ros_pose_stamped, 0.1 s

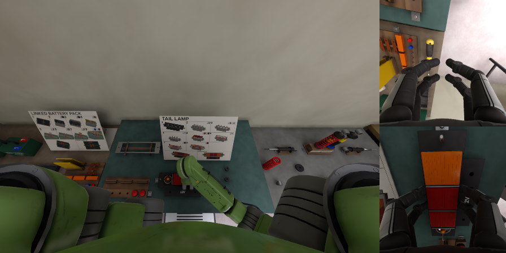R 252 11 43, 2 1 -100, -100 -1 -2, 53, tips 19 -35 146, 18 34 145, -18 34 145, -18 -35 146. L 89 588 123, 1 15 -99, -99 -14 -3, 10, tips 18 13 146, 18 -13 146, -18 -13 146, -18 13 146. Base. Head 0 57. Camera 97 1 817, 55 0 -84, 0 -100 0
right_pose: {position: {x: 0.2518, y: 0.0107, z: 0.0430}, orientation: {x: -0.711, y: 0.704, z: -0.002, w: 0.009}}
right_gripper: {position: 0.0531}
right_thumb: {thumb_x: 0.0190, thumb_y: -0.0348, thumb_z: 0.1456}
right_index: {index_x: 0.0184, index_y: 0.0342, index_z: 0.1454}
right_middle: {middle_x: -0.0184, middle_y: 0.0339, middle_z: 0.1452}
right_ring: {ring_x: -0.0184, ring_y: -0.0353, ring_z: 0.1456}
left_pose: {position: {x: 0.0888, y: 0.5882, z: 0.1234}, orientation: {x: -0.754, y: 0.653, z: 0.047, w: 0.059}}
left_gripper: {position: 0.0105}
left_thumb: {thumb_x: 0.0184, thumb_y: 0.0130, thumb_z: 0.1460}
left_index: {index_x: 0.0184, index_y: -0.0135, index_z: 0.1464}
left_middle: {middle_x: -0.0184, middle_y: -0.0132, middle_z: 0.1461}
left_ring: {ring_x: -0.0184, ring_y: 0.0132, ring_z: 0.1464}
base: {forward: 0.0000, left: 0.0000, turn_left: 0.000}
head: {pan: -0.001, tilt: 0.993}

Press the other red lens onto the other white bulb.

right_pose: {position: {x: 0.2492, y: 0.0064, z: 0.0291}, orientation: {x: -0.711, y: 0.703, z: -0.001, w: 0.002}}
right_gripper: {position: 0.0384}
right_thumb: {thumb_x: 0.0190, thumb_y: -0.0258, thumb_z: 0.1441}
right_index: {index_x: 0.0184, index_y: 0.0212, index_z: 0.1429}
right_middle: {middle_x: -0.0184, middle_y: 0.0214, middle_z: 0.1427}
right_ring: {ring_x: -0.0184, ring_y: -0.0223, ring_z: 0.1431}
left_pose: {position: {x: 0.0898, y: 0.5881, z: 0.1239}, orientation: {x: -0.754, y: 0.653, z: 0.048, w: 0.059}}
left_gripper: {position: 0.0104}
left_thumb: {thumb_x: 0.0184, thumb_y: 0.0131, thumb_z: 0.1460}
left_middle: {middle_x: -0.0184, middle_y: -0.0127, middle_z: 0.1460}
left_ring: {ring_x: -0.0184, ring_y: 0.0134, ring_z: 0.1461}
head: {pan: 0.000, tilt: 0.991}
